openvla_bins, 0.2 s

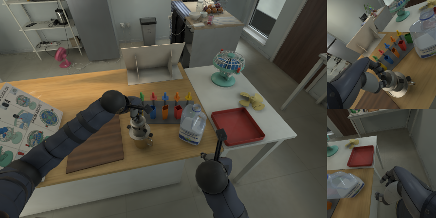R 167 173 589, -24 1 97, 94 26 23, 18, tips 15 24 124, 15 70 126, 6 44 74, -10 40 66, -21 39 59. L -115 33 691, -1 66 75, -22 73 -64, 10, tips 14 -34 124, 24 -59 125, 7 -58 125, -10 -43 56, -22 -42 51. Base. Head 10 48. Camera 1622, 0 -67 -74

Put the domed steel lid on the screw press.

128 128 128 128 128 128 45 128 128 128 128 128 128 128 128 128 128 128 128 128 128 128 128 133 133 130 127 129 0 128 128 128 128 128 128 128 128 128 128 128 128 128 128 128 128 128 128 128 128
